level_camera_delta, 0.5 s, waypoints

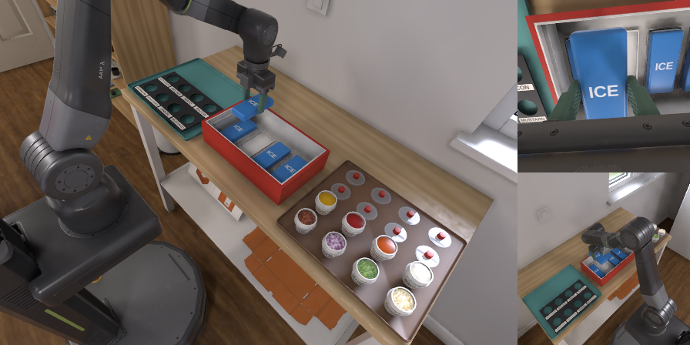R 23 540 719, -1 100 0, 69 0 -72, 55. Base. Camera 689, 5 77 64, 100 -7 0

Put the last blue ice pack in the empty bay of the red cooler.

R521515466500500500490 B500500500
